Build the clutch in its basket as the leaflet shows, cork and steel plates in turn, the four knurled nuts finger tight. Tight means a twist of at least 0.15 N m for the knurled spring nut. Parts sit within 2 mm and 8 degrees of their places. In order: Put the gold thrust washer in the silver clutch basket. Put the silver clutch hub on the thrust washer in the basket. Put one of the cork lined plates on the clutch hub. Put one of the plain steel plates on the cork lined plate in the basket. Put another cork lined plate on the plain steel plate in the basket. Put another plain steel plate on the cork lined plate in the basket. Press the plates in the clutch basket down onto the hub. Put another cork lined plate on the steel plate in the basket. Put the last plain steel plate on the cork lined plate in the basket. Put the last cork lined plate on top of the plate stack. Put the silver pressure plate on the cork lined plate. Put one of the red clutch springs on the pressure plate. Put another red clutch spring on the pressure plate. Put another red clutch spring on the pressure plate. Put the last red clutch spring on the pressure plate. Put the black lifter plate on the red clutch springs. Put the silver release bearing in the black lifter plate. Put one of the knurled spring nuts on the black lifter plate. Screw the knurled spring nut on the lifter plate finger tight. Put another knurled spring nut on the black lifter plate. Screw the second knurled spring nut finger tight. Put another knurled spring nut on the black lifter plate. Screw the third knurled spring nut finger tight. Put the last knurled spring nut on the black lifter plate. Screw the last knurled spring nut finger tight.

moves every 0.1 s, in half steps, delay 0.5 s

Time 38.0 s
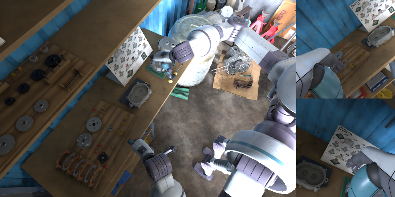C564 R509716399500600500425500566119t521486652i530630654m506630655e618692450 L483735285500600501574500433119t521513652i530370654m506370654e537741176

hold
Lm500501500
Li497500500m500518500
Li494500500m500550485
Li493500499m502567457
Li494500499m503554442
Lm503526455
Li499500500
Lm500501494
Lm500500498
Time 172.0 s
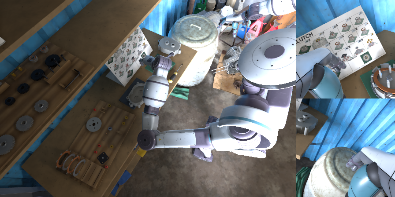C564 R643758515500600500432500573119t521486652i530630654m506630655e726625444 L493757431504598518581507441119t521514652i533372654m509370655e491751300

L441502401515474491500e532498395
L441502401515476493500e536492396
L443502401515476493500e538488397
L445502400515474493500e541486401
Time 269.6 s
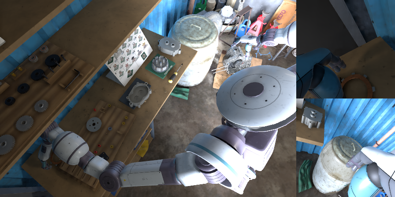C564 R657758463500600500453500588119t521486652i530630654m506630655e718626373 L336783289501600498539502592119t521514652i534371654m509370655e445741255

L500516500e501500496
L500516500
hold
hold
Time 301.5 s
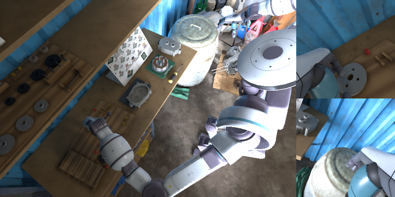C564 R642758514500600500432500573119t521486652i530630654m506630655e725625443 L398782334499600500590500456025t524474633i525410635m509446593e498731236

L500524500
L500514500
hold
L500506500
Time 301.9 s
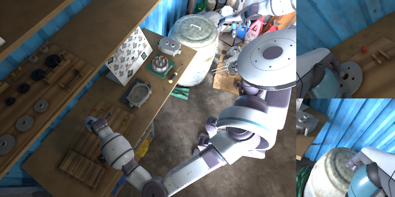C564 R642758514500600500432500573119t521486652i530630654m506630655e725625443 L398787336500600500590500456025t524474633i525410635m509446593e498734238

hold
Lt500498500i500501501
Lt500495500i500504501
L500508500
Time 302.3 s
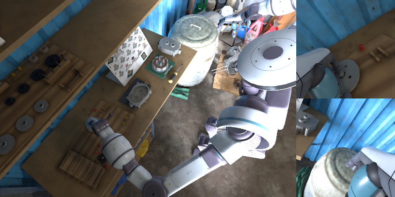C564 R642758514500600500432500573119t521486652i530630654m506630655e725625443 L398791337499600500590501456025t524474633i525410634m509446593e498736238

Lt500498500i500504501
Lt500502500i500501500
Lt501498499i501503499m500500499
L500506500m500500497
L502500500t500496499i500503499m500500496
L502494500i500504499m500500496
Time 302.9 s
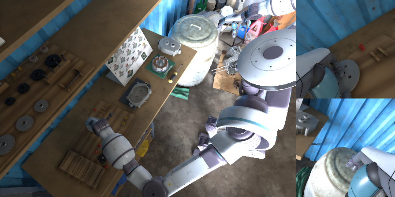C564 R642758514500600500432500573119t521486652i530630654m506630655e725625443 L398792337499600500590501456021t524471633i525413635m509446593e498736238

L500486500m500500497
L500476500t501496499i501505499m500500497e496484499
L500470500t501495499m500500496
L500466500i501506498m500500496
L500480500t501494498i501507497m500500497
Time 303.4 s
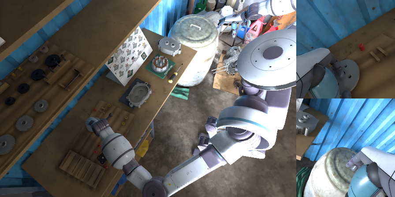C564 R642758514500600500432500573119t521486652i530630654m506630655e725625443 L398791337499600500590501456020t524471633i525414635m509445590e498736238

L500490500m500500498
L500500500t500493498i501508497
hold
L500496500t501492498i502509497
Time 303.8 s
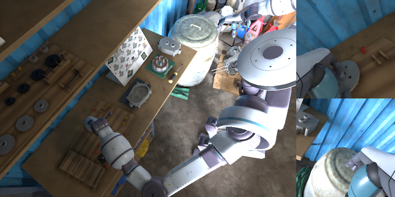C564 R642758514500600500432500573119t521486652i530630654m506630655e725626443 L398787337499600500590501456020t524470633i525414635m509445586e498733238

L505476503t501491497
L510454510500502500500i501510496m500500499
L527436528
L545430547500504502500t501490496i501511495m500499498
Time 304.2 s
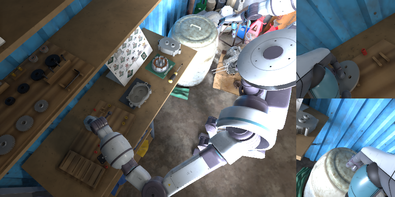C564 R642758514500600500432500573119t521486652i530630654m506630655e725626443 L398785337499600500590501456020t524470633i525415635m509445583e497733238

L564436563500504502500e491486508
L574452574500504500500t501488496i502512495e488492514
L578466581500504500500e486500523
L580476583500506500500i502513495m500500499e485506531
